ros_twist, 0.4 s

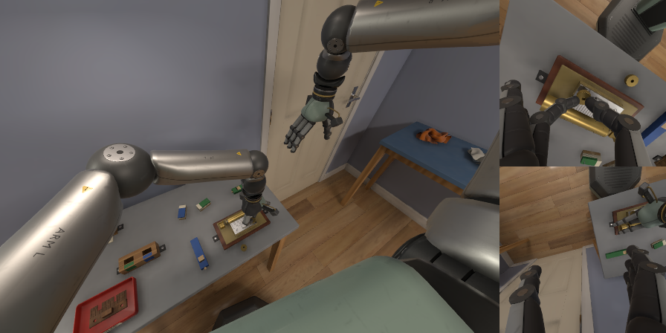R 502 -379 350, 0 0 -100, 0 100 0, 126, tips 0 -75 145, 23 74 147, 0 74 147, -23 74 147. L 433 -149 69, 0 0 -100, -61 80 0, 7, tips 0 13 142, 23 -94 137, 0 -12 145, -23 -92 138. Base. Camera 132 -30 695, 66 -23 -71, -34 -94 0

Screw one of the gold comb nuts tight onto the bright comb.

right_twist: {linear: {x: -0.001, y: 0.000, z: 0.000}, angular: {x: 0.00, y: 0.00, z: 0.00}}
right_gripper: {position: 0.126}
right_thumb: {thumb_x: 0.000, thumb_y: 0.000, thumb_z: 0.000}
right_index: {index_x: 0.000, index_y: 0.000, index_z: 0.000}
right_middle: {middle_x: 0.000, middle_y: 0.000, middle_z: 0.000}
right_ring: {ring_x: 0.000, ring_y: 0.000, ring_z: 0.000}
left_twist: {linear: {x: -0.002, y: -0.001, z: -0.003}, angular: {x: 0.00, y: 0.01, z: -2.07}}
left_gripper: {position: 0.000}
left_thumb: {thumb_x: 0.000, thumb_y: -0.008, thumb_z: -0.004}
left_index: {index_x: 0.000, index_y: 0.010, index_z: 0.007}
left_middle: {middle_x: 0.000, middle_y: 0.013, middle_z: -0.006}
left_ring: {ring_x: 0.000, ring_y: 0.003, ring_z: 0.006}
cmd_vel: {linear: {x: 0.000, y: 0.000}, angular: {z: 0.000}}
